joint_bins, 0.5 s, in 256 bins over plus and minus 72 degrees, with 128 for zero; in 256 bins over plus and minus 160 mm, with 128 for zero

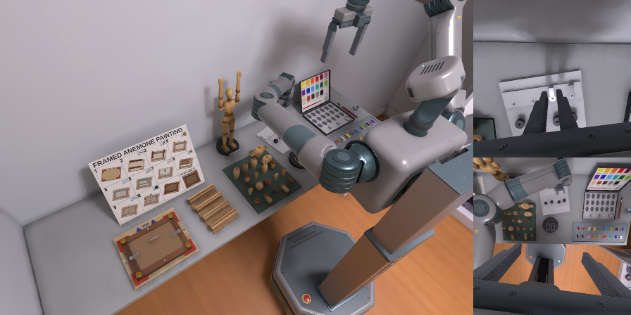R joints 138 18 -93 94 -43 99 -102, 442 -24 601, 0 0 -100, 0 -100 0, 128. L joints 81 4 -99 60 86 -77 74, 703 -23 65, 0 0 -100, 29 -96 0, 18. Torso joints 690. Base. Camera -229 780 1132, 56 -33 -76, -46 -89 5

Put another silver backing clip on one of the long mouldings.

128 128 128 128 128 128 128 255 128 128 128 128 128 128 128 36 128 128 128 128
